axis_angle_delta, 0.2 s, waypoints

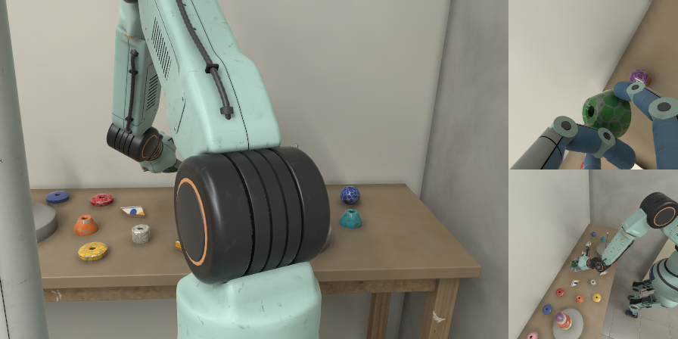R 628 193 132, 86 -11 -49, -49 3 -87, 50, tips 0 29 102, 33 15 151, -30 16 151. Base. Camera -406 0 514, 93 -1 -37, -1 -100 1

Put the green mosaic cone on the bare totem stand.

position: -2.9 -5.4 3.3; rotation: -0.13 0.01 -0.99 9.6; gripper: 3.4; index: -1.1 -0.2 -0.2; middle: 1.2 -0.2 -0.2
